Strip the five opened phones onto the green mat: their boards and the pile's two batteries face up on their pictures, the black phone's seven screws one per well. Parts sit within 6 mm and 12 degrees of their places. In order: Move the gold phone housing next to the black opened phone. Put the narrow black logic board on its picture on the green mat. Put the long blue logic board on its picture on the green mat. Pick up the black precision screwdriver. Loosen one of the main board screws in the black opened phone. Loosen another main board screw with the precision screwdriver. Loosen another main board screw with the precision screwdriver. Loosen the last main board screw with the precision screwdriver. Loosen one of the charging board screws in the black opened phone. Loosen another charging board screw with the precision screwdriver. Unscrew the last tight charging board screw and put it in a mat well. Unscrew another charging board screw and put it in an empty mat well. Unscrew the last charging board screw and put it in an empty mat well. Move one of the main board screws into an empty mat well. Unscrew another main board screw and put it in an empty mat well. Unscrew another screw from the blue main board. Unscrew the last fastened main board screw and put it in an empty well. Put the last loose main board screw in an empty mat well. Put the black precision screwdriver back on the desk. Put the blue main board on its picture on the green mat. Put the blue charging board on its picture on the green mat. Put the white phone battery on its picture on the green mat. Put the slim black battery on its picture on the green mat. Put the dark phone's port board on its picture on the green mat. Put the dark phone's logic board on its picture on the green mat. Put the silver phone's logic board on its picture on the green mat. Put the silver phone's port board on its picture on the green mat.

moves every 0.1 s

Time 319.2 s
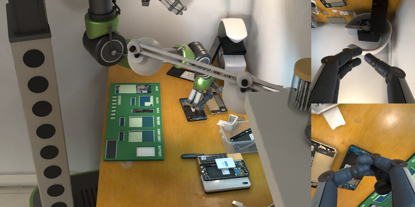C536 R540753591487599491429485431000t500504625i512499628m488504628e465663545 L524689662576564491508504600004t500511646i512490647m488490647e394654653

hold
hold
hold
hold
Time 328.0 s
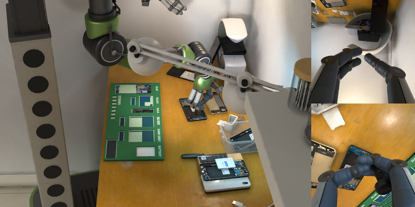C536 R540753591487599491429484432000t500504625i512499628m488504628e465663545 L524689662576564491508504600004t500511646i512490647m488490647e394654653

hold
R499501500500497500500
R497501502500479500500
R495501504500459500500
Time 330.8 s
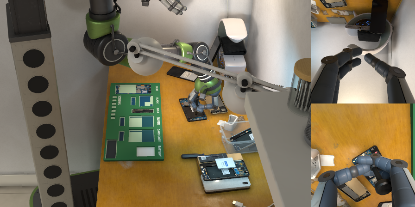C536 R541753588484599504403483515000t500504625i512499628m488504628e465663545 L524689662576564491508504600004t500511646i512490647m488490647e394654653

R501500508501441499500
R499500505501460499500
hold
R498499500
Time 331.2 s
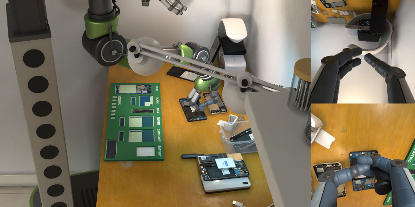C536 R541753589484599497405484472000t500504625i512499628m488504628e464663544 L524689662576564491508504600004t500511646i512490647m488490647e394654653

R498497500
R499494500
R499492500
R499493500
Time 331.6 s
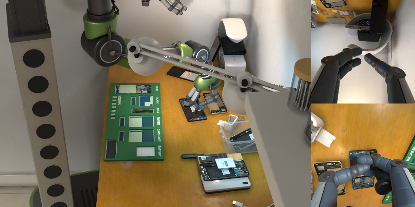C536 R541751589485599498405485472000t500504625i512499628m488504628e463663544 L524689662576564491508504600004t500511646i512490647m488490647e394654653

hold
hold
hold
R500501497500520500500
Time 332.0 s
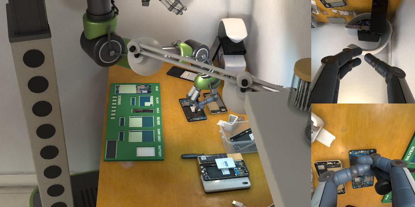C536 R540751589484599498405484472000t500504625i512499628m488504628e463663544 L524689662576564491508504600004t500511646i512490647m488490647e394654653

R500502494500541500500
R499502491500560500500
R498501491500569500500
R496500491500574499500
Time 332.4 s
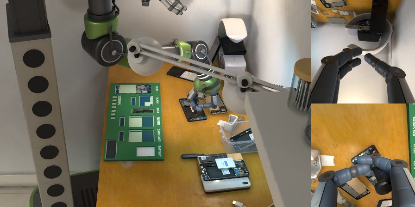C536 R540752587485599509409483537000t500504625i512499628m488504628e464663544 L524689662576564491508504600004t500511646i512490647m488490647e394654653

R495499492499576499500
R493499494499576499500
R492499496499576500500
R490500497500576500500
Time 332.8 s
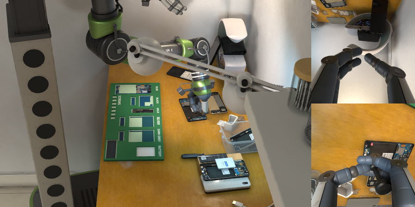C536 R538752585498599516472484595000t500504625i512499628m488504628e467663546 L524689662576564491508504600004t500511646i512490647m488490647e394654653

R490499499500576500500
R490500501500576501500
R491499503500576501500
R492499506500576501500
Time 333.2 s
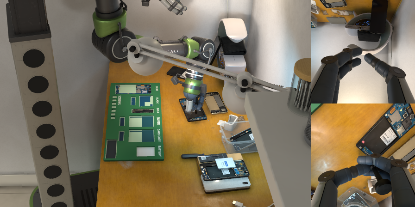C536 R535752586512599512556483581000t500504625i512499628m488504628e471663549 L524689662576564491508504600004t500511646i512490647m488490647e394654653

R492499507500576501500
R495499508500576501500
R497499508500576501500
R499500509500576501500
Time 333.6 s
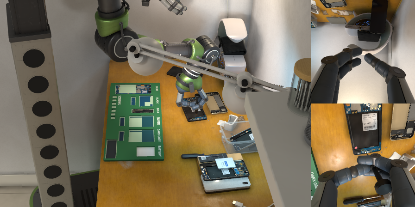C536 R534752588516599499598484507000t500504625i512499628m488504628e473663550 L524689662576564491508504600004t500511646i512490647m488490647e394654653

R501500509500577500500
R502500509500577500500
R504499507501576500500
R506499506501576500500
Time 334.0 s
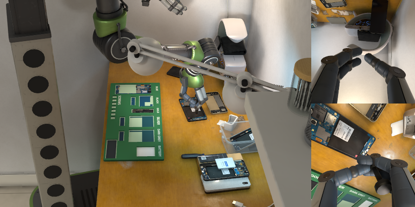C536 R535752591509599486567484428000t500504625i512499628m488504628e471663548 L524689662576564491508504600004t500511646i512490647m488490647e394654653

R508499504501576500500
R508499502501576500500
R509499500501576499500
R508500498500574499500
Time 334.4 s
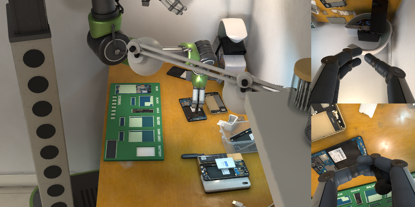C536 R538752592495599484485484402000t500504625i512499628m488504628e467663546 L524689662576564491508504600004t500511646i512490647m488490647e394654653

R508500497500571499500
R506499496501560499500
R503500498501539499500
R501501499
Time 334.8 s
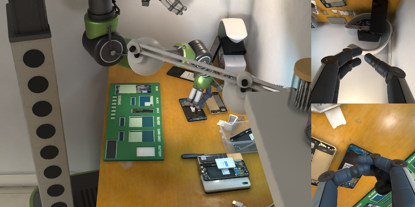C536 R540752591487599491430484430000t500504625i512499628m488504628e464663544 L524689662576564491508504600004t500511646i512490647m488490647e394654653

R500502500
hold
hold
hold
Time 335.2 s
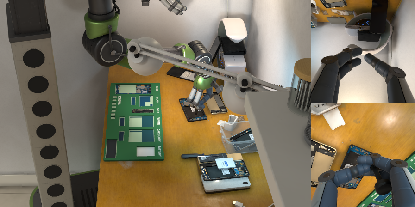C536 R540752591487599491429484432000t500504625i512499628m488504628e464663545 L524689662576564491508504600004t500511646i512490647m488490647e394654653

R499500500
R500501500
R500502500
R500503500
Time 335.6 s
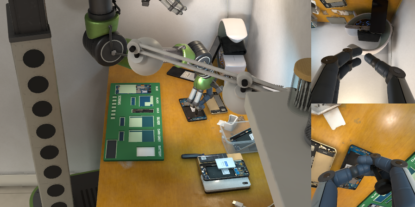C536 R540753591487599491429484432000t500504625i512499628m488504628e464663545 L524689662576564491508504600004t500511646i512490647m488490647e394654653

hold
hold
hold
hold
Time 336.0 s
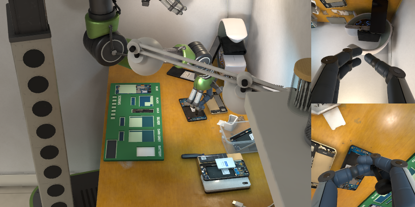C536 R540753591487599491429484432000t500504625i512499628m488504628e465663545 L524689662576564491508504600004t500511646i512490647m488490647e394654653

R499498499
R499497499
R499496500
hold
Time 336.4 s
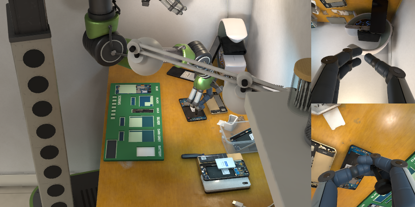C536 R540753591487599491429484432000t500504625i512499628m488504628e464663545 L524689662576564491508504600004t500511646i512490647m488490647e394654653

hold
hold
R499500500
R498501500
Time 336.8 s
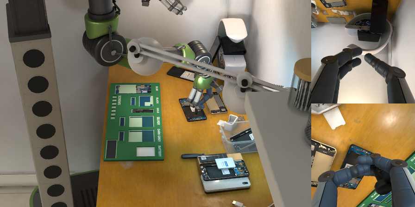C536 R540753591487599491429484432000t500504625i512499628m488504628e464663545 L524689662576564491508504600004t500511646i512490647m488490647e394654653

R498502499
R498503499
hold
hold
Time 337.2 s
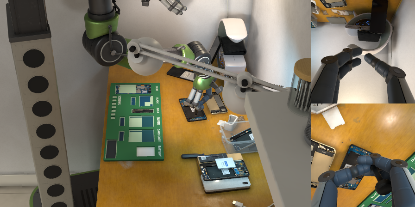C536 R539753591487599491429484432000t500504625i512499628m488504628e464663545 L524689662576564491508504600004t500511646i512490647m488490647e394654653

hold
hold
hold
hold
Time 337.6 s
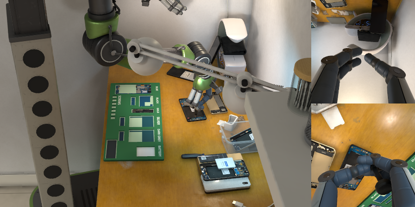C536 R539753591487599491429484432000t500504625i512499628m488504628e464663545 L524689662576564491508504600004t500511646i512490647m488490647e394654653

hold
hold
hold
hold
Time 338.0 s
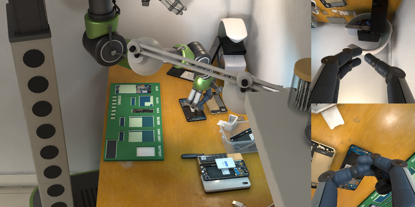C536 R539754591487599491429484432000t500504625i512499628m488504628e464663545 L524689662576564491508504600004t500511646i512490647m488490647e394654653

hold
R500498500
R500496500
hold
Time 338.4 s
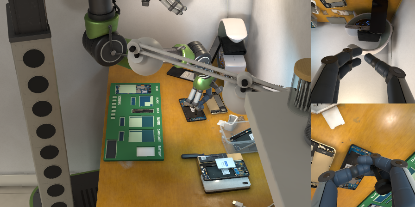C536 R539753591487599491429484432000t500504625i512499628m488504628e464663545 L524689662576564491508504600004t500511646i512490647m488490647e394654653

R499497500
hold
hold
hold
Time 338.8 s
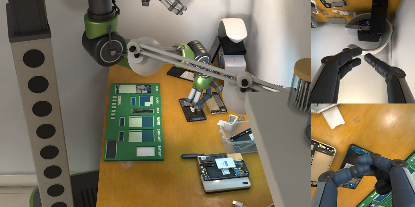C536 R539753591487599491429484432000t500504625i512499628m488504628e464663544 L524689662576564491508504600004t500511646i512490647m488490647e394654653

R499500499
R498500498
R498502498
R499503499
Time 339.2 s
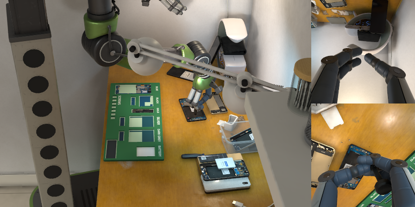C536 R539753591487599491429484432000t500504625i512499628m488504628e464663544 L524689662576564491508504600004t500511646i512490647m488490647e394654653

hold
hold
hold
hold
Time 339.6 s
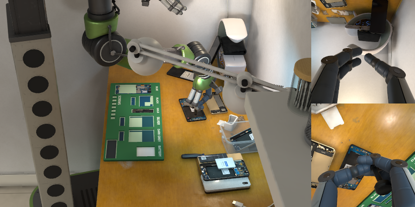C536 R539753591487599491429484432000t500504625i512499628m488504628e464663544 L524689662576564491508504600004t500511646i512490647m488490647e394654653

hold
hold
hold
hold
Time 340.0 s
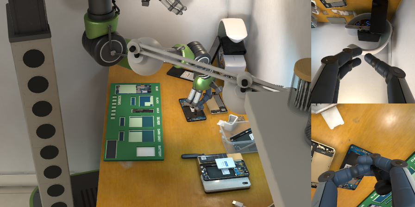C536 R539753591487599491429484432000t500504625i512499628m488504628e464663544 L524689662576564491508504600004t500511646i512490647m488490647e394654653

hold
hold
hold
R499499499
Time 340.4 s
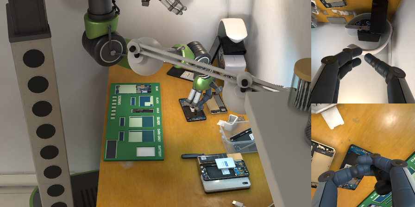C536 R539753591487599491429484432000t500504625i512499628m488504628e464663544 L524689662576564491508504600004t500511646i512490647m488490647e394654653

R499498499
R499497499
hold
R499498500
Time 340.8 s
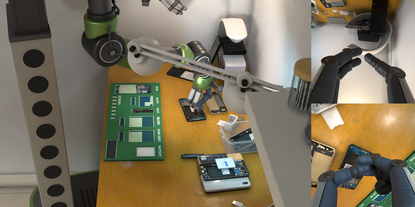C536 R539753591487599491429484432000t500504625i512499628m488504628e464663544 L524689662576564491508504600004t500511646i512490647m488490647e394654653

hold
hold
R499500500
R499501500
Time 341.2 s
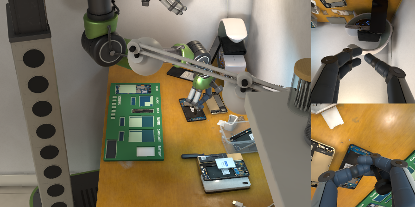C536 R539753591487599491429484432000t500504625i512499628m488504628e464663544 L524689662576564491508504600004t500511646i512490647m488490647e394654653

R499502500
R499503500
hold
hold
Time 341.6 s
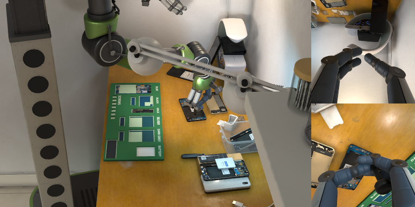C536 R539753591487599491429484432000t500504625i512499628m488504628e464663544 L524689662576564491508504600004t500511646i512490647m488490647e394654653

hold
hold
hold
R499498500
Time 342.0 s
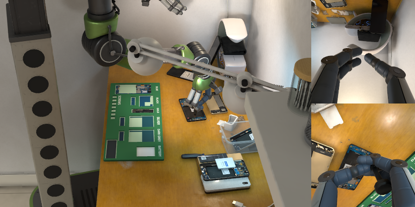C536 R539753591487599491429484432000t500504625i512499628m488504628e464663544 L524689662576564491508504600004t500511646i512490647m488490647e394654653

R500497500
R500496500
R500497499
hold
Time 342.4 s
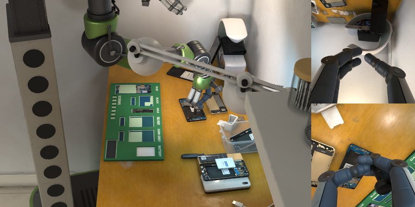C536 R539753591487599491429484432000t500504625i512499628m488504628e464663544 L524689662576564491508504600004t500511646i512490647m488490647e394654653

hold
hold
hold
R500501499
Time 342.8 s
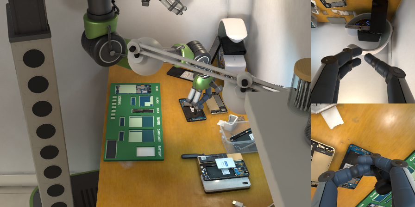C536 R539753591487599491429484432000t500504625i512499628m488504628e464663544 L524689662576564491508504600004t500511646i512490647m488490647e394654653

R501502499
R501503499
R500502500
hold
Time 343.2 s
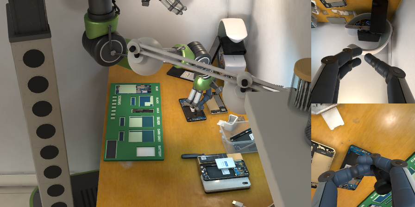C536 R539753591487599491429484432000t500504625i512499628m488504628e464663544 L524689662576564491508504600004t500511646i512490647m488490647e394654653

hold
hold
hold
hold
